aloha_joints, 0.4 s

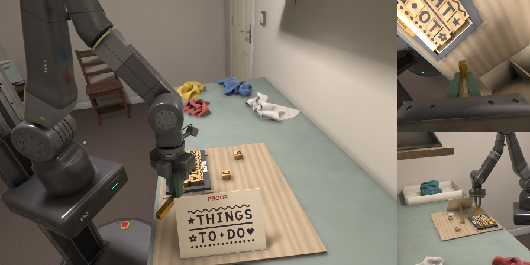R joints -20 33 111 -8 39 -56, 426 46 82, -1 -9 -100, 99 -13 0, 14. Torso joints 431. Base. Camera 681 -294 519, -38 76 -53, 92 39 -9
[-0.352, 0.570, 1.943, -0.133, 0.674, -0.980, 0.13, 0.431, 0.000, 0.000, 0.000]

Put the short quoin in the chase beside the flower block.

[-0.447, 0.624, 1.824, -0.031, 0.781, -0.246, 0.07, 0.431, 0.000, 0.000, 0.000]
